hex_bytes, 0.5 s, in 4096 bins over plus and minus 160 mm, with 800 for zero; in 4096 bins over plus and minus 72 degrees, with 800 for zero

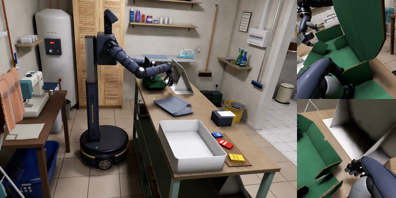R 211 680 1971, -37 93 7, 71 23 66, 69, tips 15 5 125, 21 88 126, 4 89 125, -12 91 121, -28 88 110. L 51 751 2239, -29 92 -27, -23 20 95, 0, tips 18 -39 124, 21 -52 126, 4 -53 123, -11 -40 115, -27 -49 110. Base. Camera 769, 3 40 92, 100 -7 0

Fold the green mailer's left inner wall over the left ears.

7778377D67A98167E33708008008008008008008008008008008008007FC8237F58227BF7148167BE818FFF800800800800800800800800800800800800800800800800800800
